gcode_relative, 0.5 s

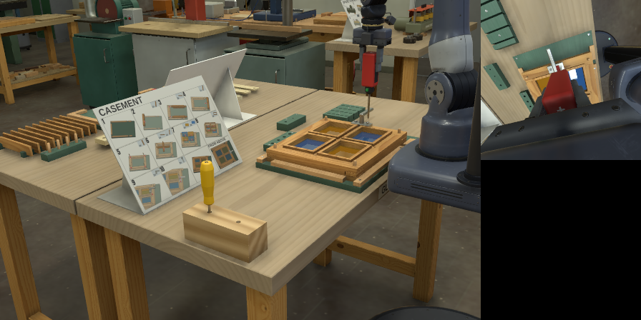R 372 -180 259, 0 0 -100, -100 1 0, 42. Base. Camera -336 1410 642, 57 -73 -38, -80 -60 -4

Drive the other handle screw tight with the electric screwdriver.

G91 G1 X-0.2 Y-0.4 Z-13.1 A0.0 B0.0 C0.0 S32.0
